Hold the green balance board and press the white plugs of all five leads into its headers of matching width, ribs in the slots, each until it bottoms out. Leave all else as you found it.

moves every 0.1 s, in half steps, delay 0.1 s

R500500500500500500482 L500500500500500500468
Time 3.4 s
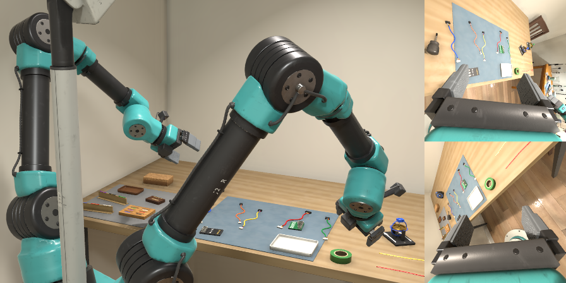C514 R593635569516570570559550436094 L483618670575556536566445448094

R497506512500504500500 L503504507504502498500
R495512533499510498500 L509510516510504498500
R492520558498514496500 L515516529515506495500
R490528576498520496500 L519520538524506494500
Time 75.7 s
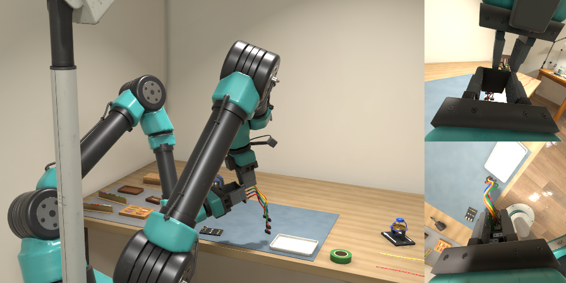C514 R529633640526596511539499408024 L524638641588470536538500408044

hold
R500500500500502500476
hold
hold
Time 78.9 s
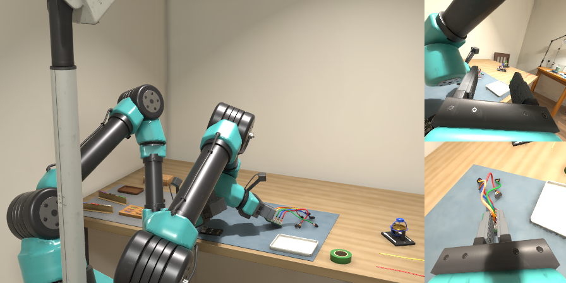C514 R552672677586547519522500402011 L508643635588470536538500408062

R493522499
R493522499500500500500
R495520498
R497518499
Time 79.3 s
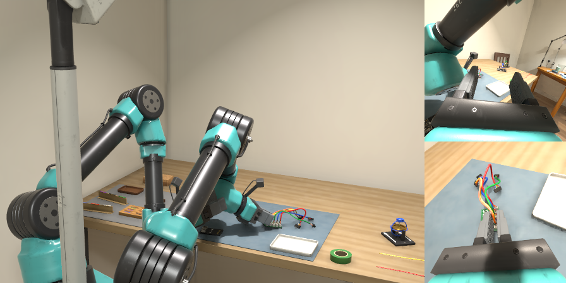C514 R551676677586547519522500402011 L508643635588470536538500408062

R497516499
R499512498
hold
hold
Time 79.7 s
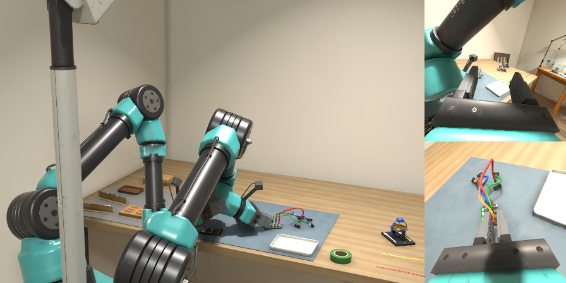C514 R550678677586546520522500402011 L508643635588470536538500407062

hold
R499510498
R499508498499500503523
R499506498
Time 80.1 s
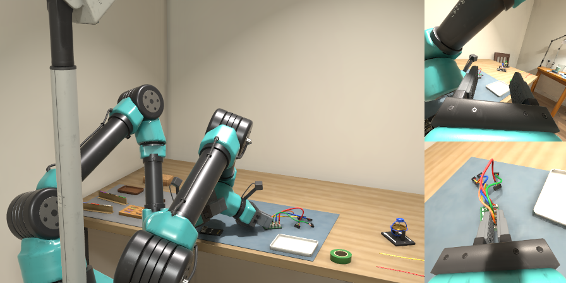C514 R550678677586546520522500402011 L508643635588470536538500407062

R500504500
hold
hold
hold
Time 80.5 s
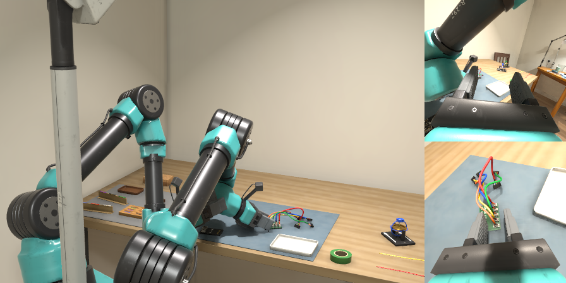C514 R550679677586547519522500402034 L508643635588470536538500407062

R497498499
R486488497
R473476494
R464458492
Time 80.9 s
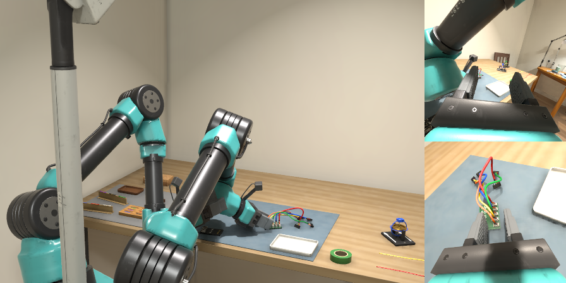C514 R549678677586547519522500402034 L508643635588470536538500407062

R458444490
R464430492
R475426493
R483432496
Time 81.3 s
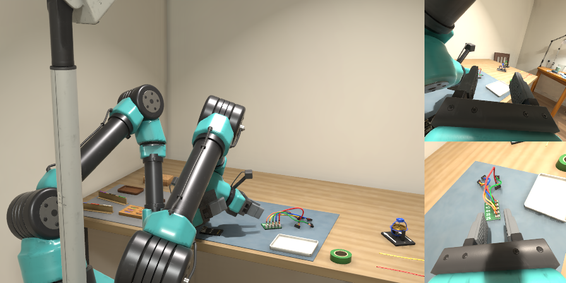C514 R541666675586547520522500402034 L508643635588470536538500407062

R488440497
R490454498
R493468499
R497486499
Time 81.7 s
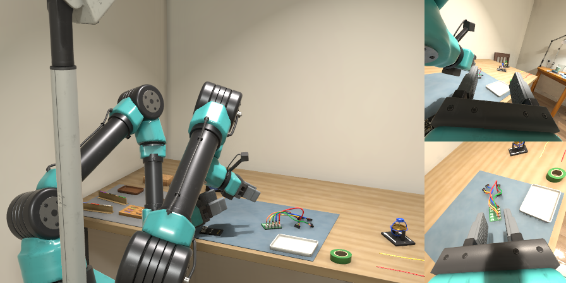C514 R538652674586547519522500402034 L508643635588470536538500407062

R500494500
hold
hold
hold
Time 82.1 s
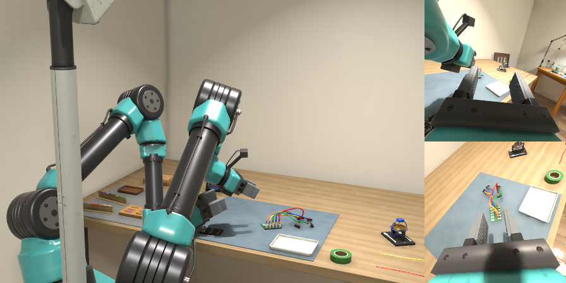C514 R537651674586547519522500402034 L508643635588470536538500407062

hold
hold
hold
hold
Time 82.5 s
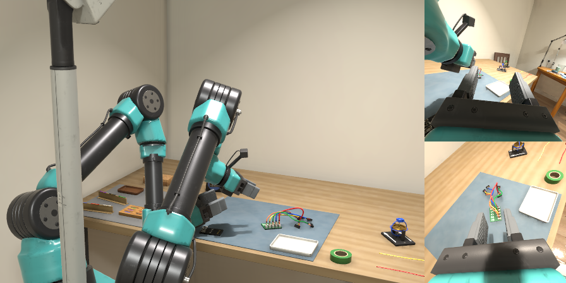C514 R537651674586547519522500402034 L508643635588470536538500407062

hold
hold
hold
hold
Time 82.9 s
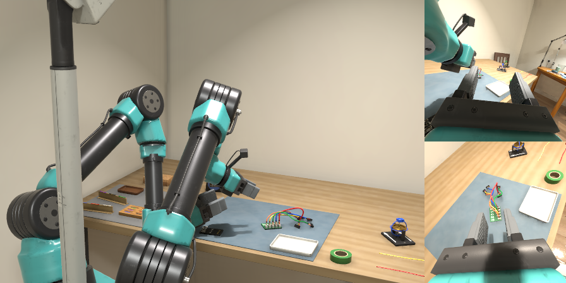C514 R537651674586547519522500402034 L508643635588470536538500407062

done
